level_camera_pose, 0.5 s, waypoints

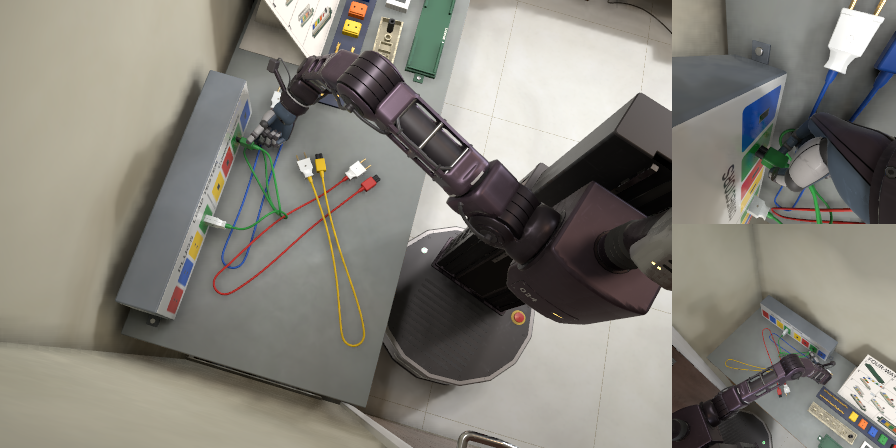R -118 1046 478, -70 2 -72, -5 100 8, 9, tips 12 23 104, 13 53 105, 6 38 52, -8 36 47, -18 35 42. Base. Camera 1915, 6 96 27, 100 -6 0
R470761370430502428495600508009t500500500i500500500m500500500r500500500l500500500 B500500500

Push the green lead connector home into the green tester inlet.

R469761371430503428496600508000t504520493i503480492m500500501
